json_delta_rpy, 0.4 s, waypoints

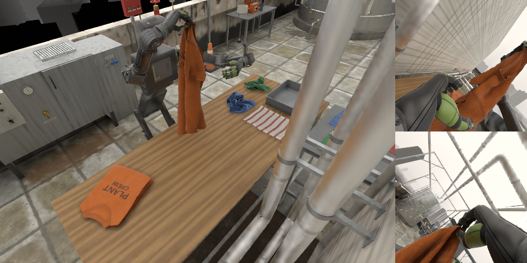R 494 -78 780, 20 89 -40, -29 45 84, 0, tips 16 45 122, 22 61 126, 4 60 125, -13 54 121, -28 56 109. L 544 134 490, -59 -80 -10, -80 59 -6, 79, tips 15 0 124, 21 -94 125, 4 -94 125, -13 -95 122, -27 -93 108. Base. Camera 1318 -796 1113, -54 49 -68, 70 72 -4

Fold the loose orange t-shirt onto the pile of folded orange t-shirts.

{"right": {"position": {"x": 0.1, "y": -1.4, "z": 0.3}, "thumb": {"thumb_x": 2.5, "thumb_y": 21.5, "thumb_z": -11.0}, "index": {"index_x": -1.4, "index_y": -17.4, "index_z": -7.1}, "middle": {"middle_x": 0.3, "middle_y": -8.9, "middle_z": -4.0}, "ring": {"ring_x": 0.0, "ring_y": -0.1, "ring_z": 0.0}, "little": {"little_x": 0.1, "little_y": 0.0, "little_z": 0.0}}, "left": {"position": {"x": -0.1, "y": 0.0, "z": 0.1}, "grip": 0.82, "thumb": {"thumb_x": 0.1, "thumb_y": -0.8, "thumb_z": 0.0}, "index": {"index_x": 0.0, "index_y": 0.2, "index_z": 0.0}, "middle": {"middle_x": 0.0, "middle_y": 0.6, "middle_z": 0.0}, "ring": {"ring_x": 0.0, "ring_y": -0.2, "ring_z": 0.0}, "little": {"little_x": -1.1, "little_y": -2.7, "little_z": -1.3}}, "base": {"forward": 0.0, "left": -0.2, "turn_left": 0.0}}
